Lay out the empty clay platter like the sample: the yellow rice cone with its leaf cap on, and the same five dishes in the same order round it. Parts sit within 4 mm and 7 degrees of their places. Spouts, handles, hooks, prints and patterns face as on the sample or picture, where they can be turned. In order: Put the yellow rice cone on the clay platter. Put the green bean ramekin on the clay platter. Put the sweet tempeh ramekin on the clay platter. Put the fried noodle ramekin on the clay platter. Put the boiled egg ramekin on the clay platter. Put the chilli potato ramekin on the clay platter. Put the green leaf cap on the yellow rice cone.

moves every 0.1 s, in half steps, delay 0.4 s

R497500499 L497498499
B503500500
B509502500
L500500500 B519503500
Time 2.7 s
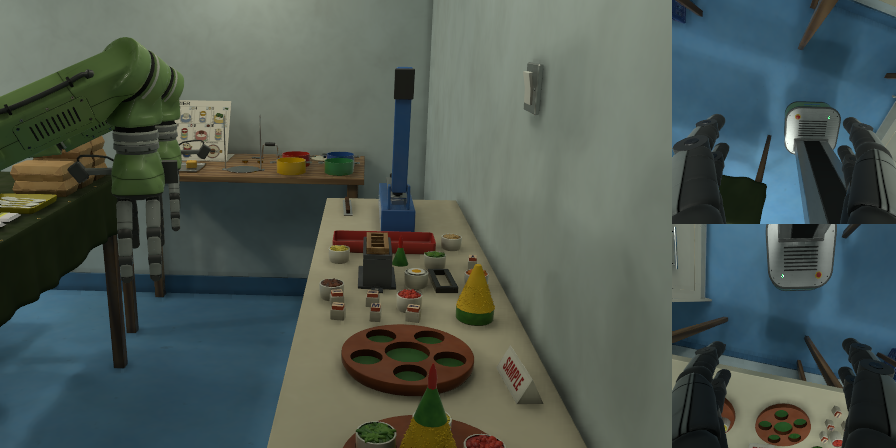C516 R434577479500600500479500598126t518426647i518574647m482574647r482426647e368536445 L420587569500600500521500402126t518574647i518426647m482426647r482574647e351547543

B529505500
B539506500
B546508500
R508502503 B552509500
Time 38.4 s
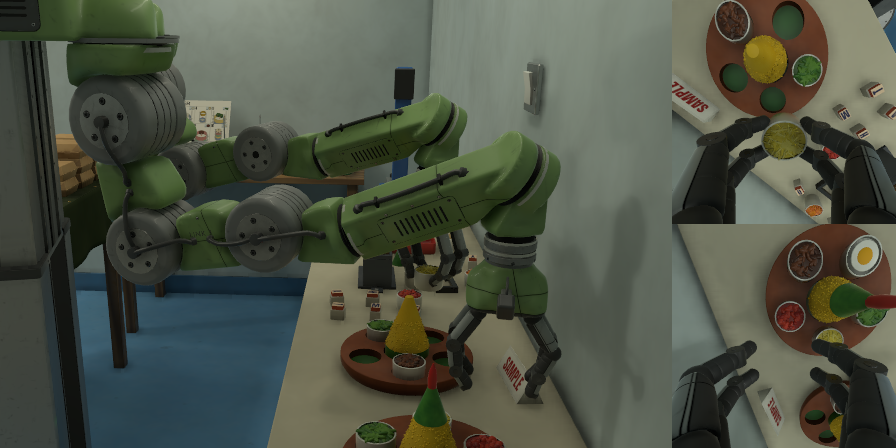C516 R553601435500600500403500524060t518462647i518539646m482539646r482462646e482560457 L543601513499600501433499574032t518524646i518477646m482477646r482524646e473552543

L497512503
hold
hold
hold
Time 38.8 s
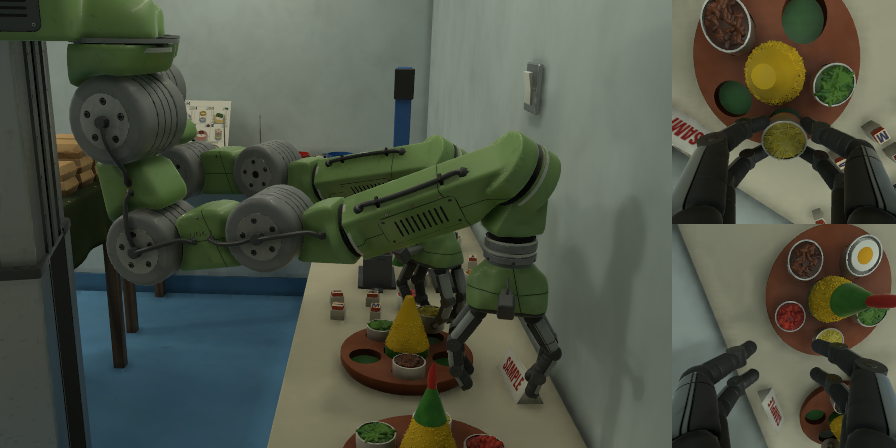C516 R553601435500600500403500524060t518462647i518539646m482539646r482462646e482560457 L543614510500600500436499577032t518524646i518477646m482477646r482524646e473559541

hold
L497498503
R495498504 L496498506
R496498506
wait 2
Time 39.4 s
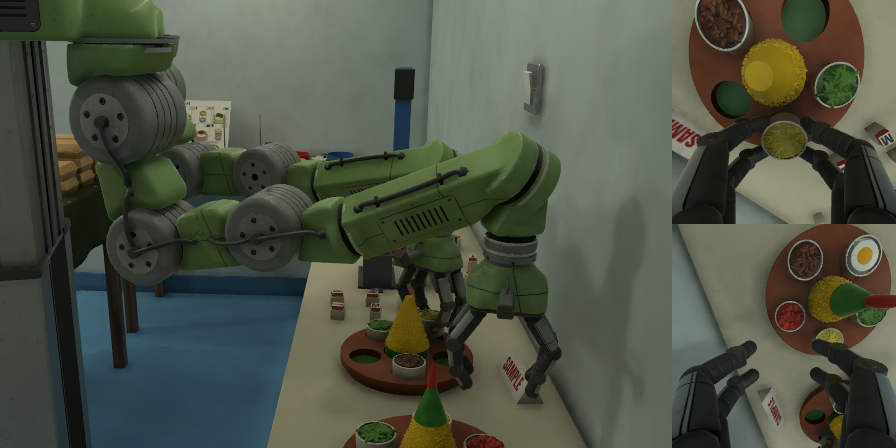C516 R553601435500600500403500524060t518462647i518539646m482539646r482462646e482560457 L543615510500600500436500577032t518524646i518477646m482477646r482524646e472560541

hold
L498504501
L498510501
L496518502
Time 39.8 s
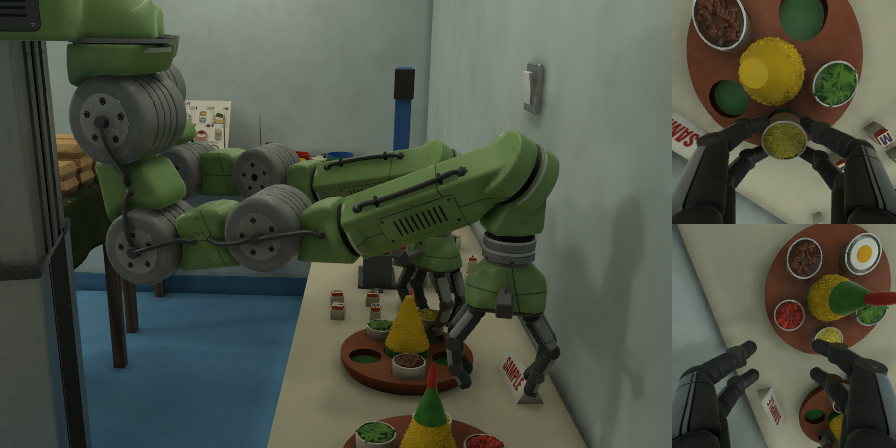C516 R552601436500600500403500524060t518462647i518539646m482539646r482462646e481560458 L543615510500600500436500577032t518524646i518477646m482477646r482524646e472560542

L496520502
L496518502
L498512501
hold
hold
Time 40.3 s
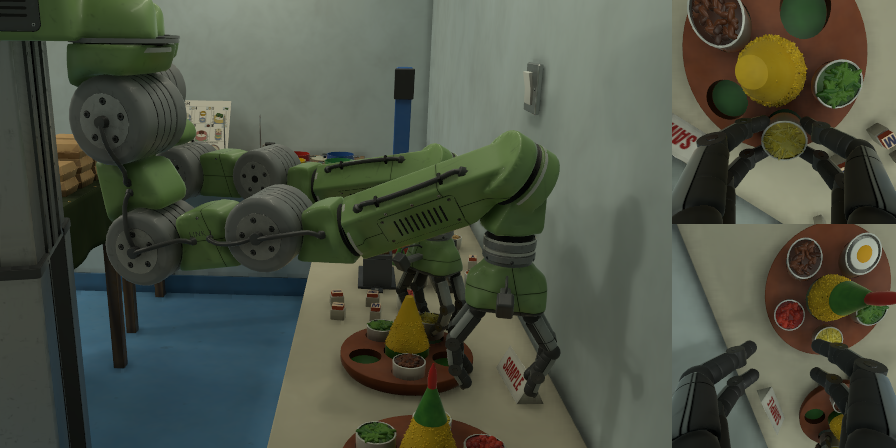C516 R553601436500600500403500524060t518462647i518539646m482539646r482462646e481560458 L543618510500600500436500577032t518524646i518477646m482477646r482524646e472561542

L497500503
hold
Lt500491498i501514496m501514496r501486496
L496498502t500497499i500505499m500505499r500495499
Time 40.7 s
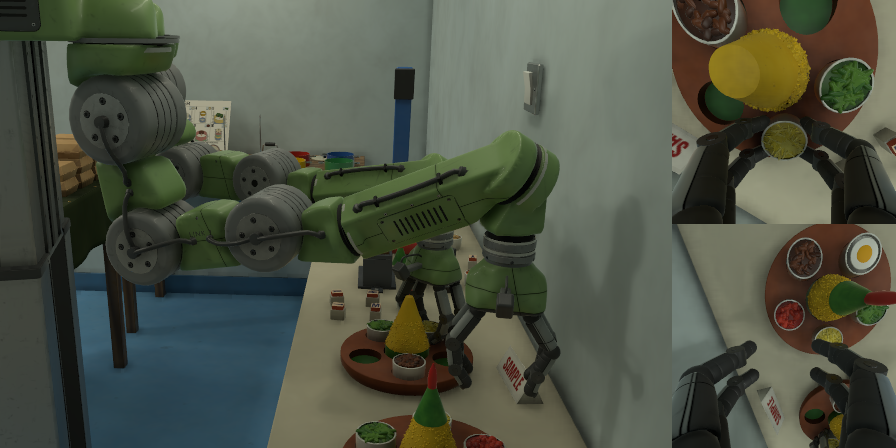C516 R552601436500600500403500524060t518462647i518539646m482539646r482462646e481560458 L543620510500600500436500577032t518524646i518477646m482477646r482524646e472562542

Lt500501500i500499500m500499500r500501500
L498496501t500501500i500499500m500499500r500501500
Lt500502500i500498500m500498500r500501500
L498494501t500502500i500498500m500498500r500502500
L496492502t500506500i500494500m500493500r500506500
L497484503500502500500t500511500i500488500m500488500r500512500
L496476512500504500500t500509500
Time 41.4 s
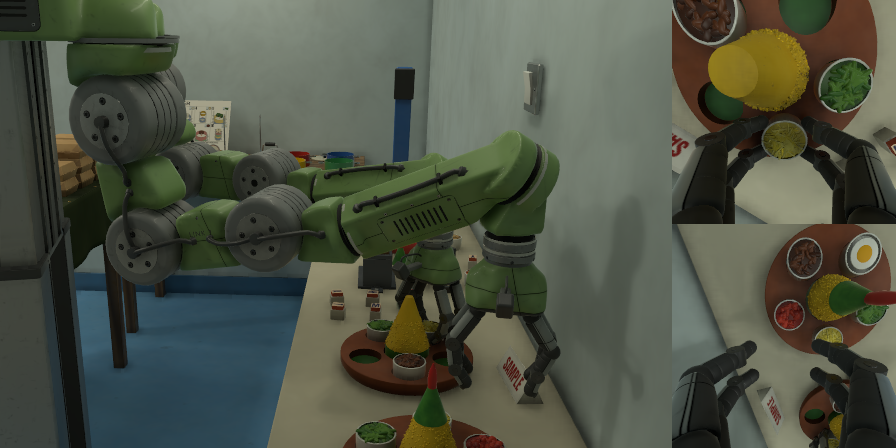C516 R553601436500600500403500524060t518462647i518539646m482539646r482462646e481560458 L543620510500600500436500577036t519527646i518474646m482475646r482526646e472562542

L499458535500512500500i500493500
L500450563500520500500
L501456586500526500500
L501472601500528500500
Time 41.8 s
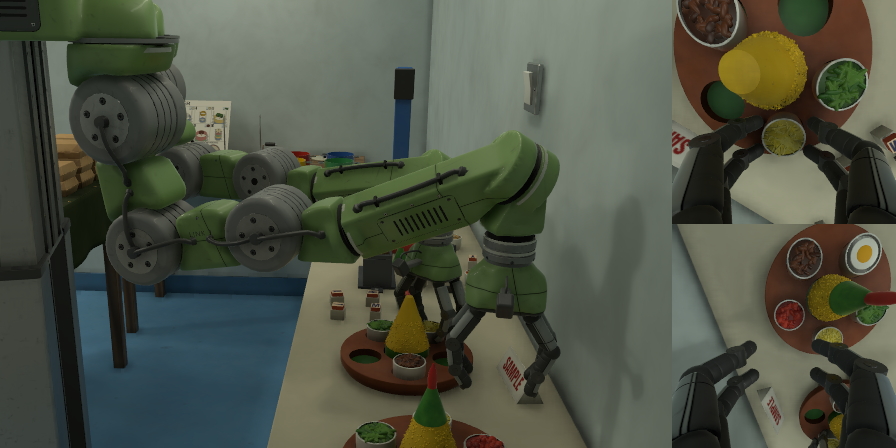C516 R552601436500600500403500524060t518462647i518539646m482539646r482462646e481560458 L543617511500600500437500577056t519536646i518465646m482465646r482535646e472561542

L502484608500528500500
L502492610501528502500
L504500607501530502500
Re502498499 L504504607500530500500e504522546
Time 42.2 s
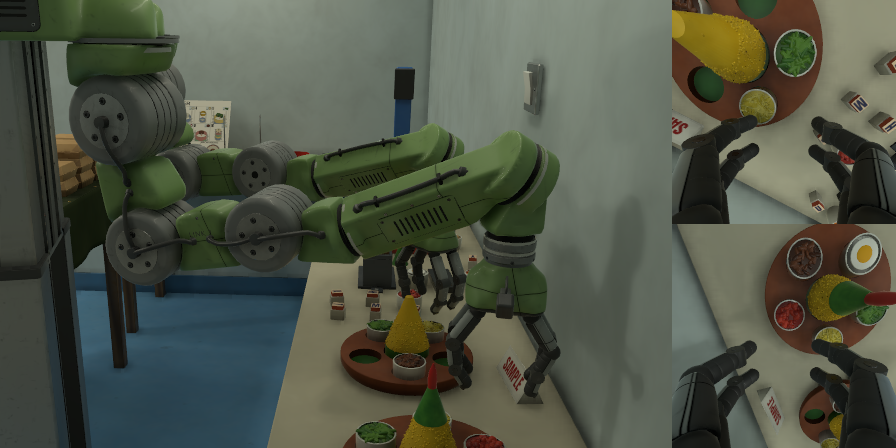C516 R552601436500600500403500524060t518462647i518539646m482539646r482462646e481560458 L543609527501600500451500587059t519538646i518462646m482463646r482538646e470560550

L502506610502530499500
L501508610502528499500
L502508608502528499500
L503510605500526500500
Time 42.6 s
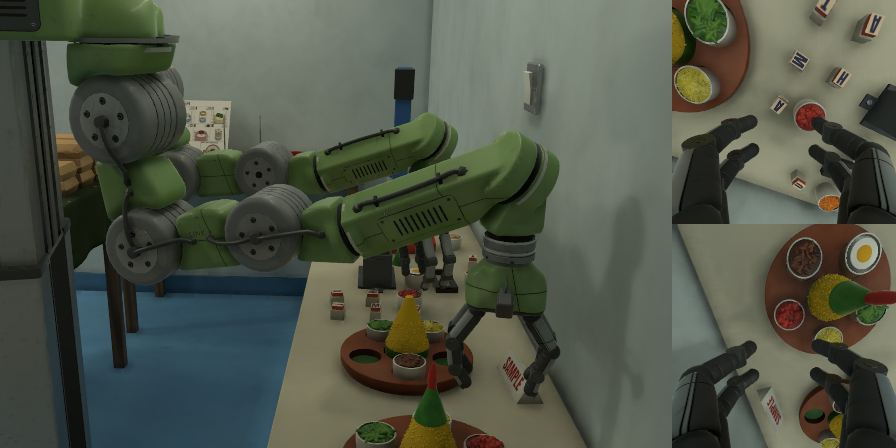C516 R552601436500600500403500524060t518462647i518539646m482539646r482462646e481560458 L545608549500600499470501595059t519538646i518462646m482463646r482538646e470563560

L503514596500524500500
L502518584502520499500
L500520556502512499500
L497518529
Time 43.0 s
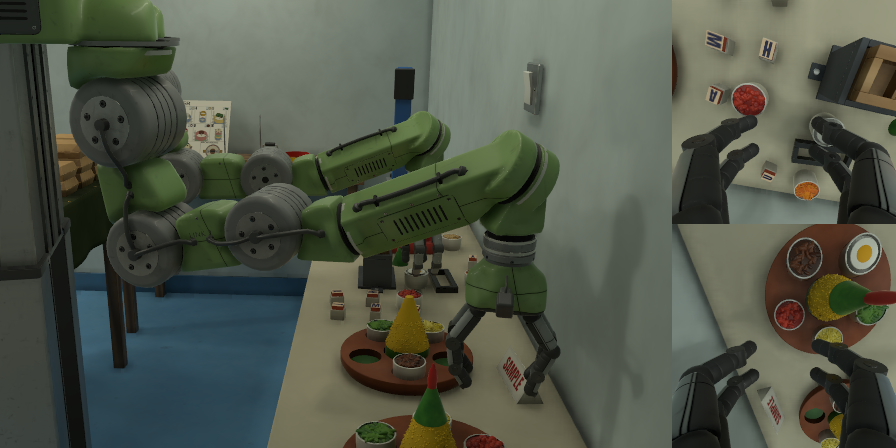C516 R552601436500600500403500524060t518462647i518539646m482539646r482462646e481560457 L545610571500600499490501599059t519538646i518462646m482463646r482538646e470567570

L496510510502502499500
hold
L497498499500500500500
L498500501
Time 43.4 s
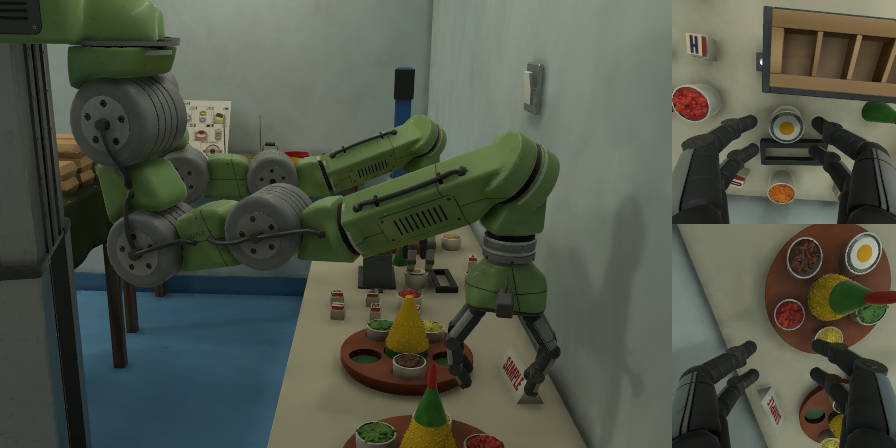C516 R553601436500600500403500524060t518462647i518539646m482539646r482462646e481560457 L546615584500600499500501600059t519538646i518462646m482463646r482538646e471569575

hold
L498502501t500497500i500503500m500503500r500497500
L497510499t500495500i500505500m500505500r500495500
L499520498
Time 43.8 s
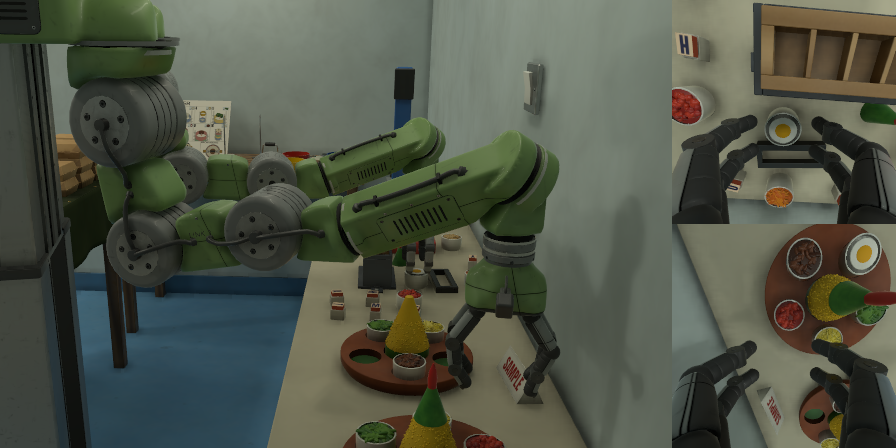C516 R552601436500600500403500524060t518462647i518539646m482539646r482462646e481560457 L546615584500600500500500600059t519538646i518462646m482463646r482538646e471570575

L499528498t500496500i500505500m500505500r500495500
L500528500t500496500i500505500m500505500r500495500
L498522501t500496500i500505500m500505500r500495500
L496512502t500496500i500505500m500505500r500495500
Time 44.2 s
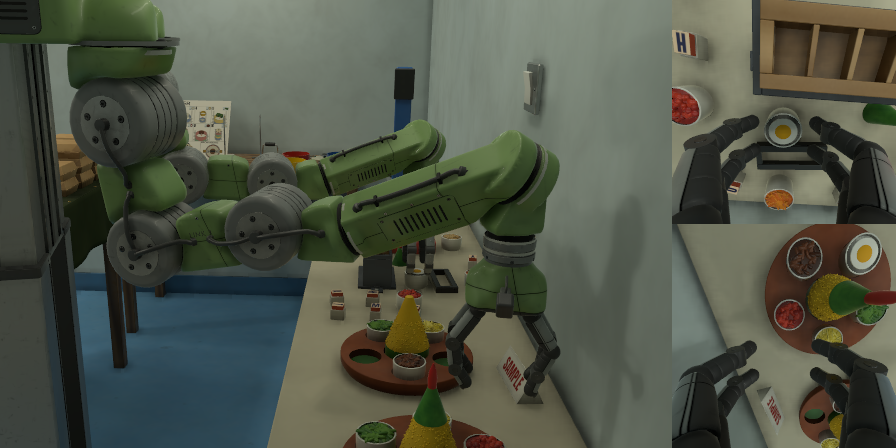C516 R552601436500600500403500524060t518462647i518539646m482539646r482462646e481560458 L546618584500600500500500600052t519534646i518466646m482466646r482534646e471571575

Lt500496500i500505500m500505500r500495500
Lt500496500i500505500m500505500r500495500
L498498501t500496500i500505500m500505500r500496500
Lt500496500i500505500m500501500r500499500
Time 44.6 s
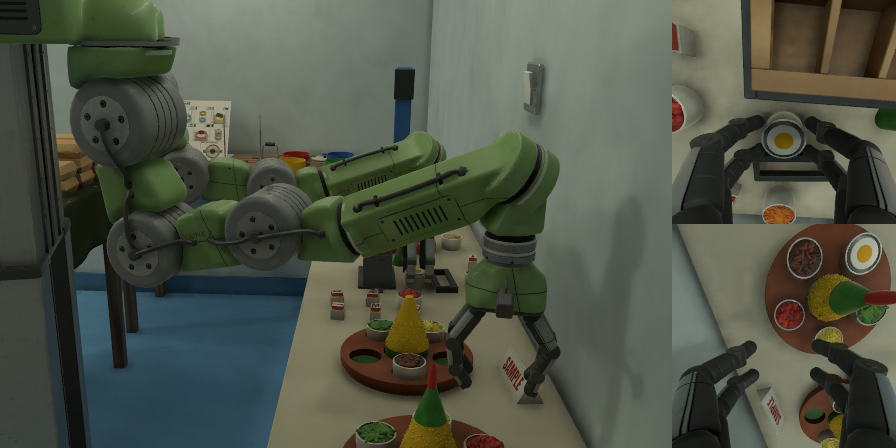C516 R553601436500600500403500524060t518462647i518539646m482539646r482462646e481560458 L546622583500600500500500600042t519529646i518471646m482472646r482529646e471573575

Lt500498500i500504499m500505499r500495499
Lt500493498i500512496m500512496r500487496
Lt500489496i500517494m500518494r500482494
L497500499
Li500516495
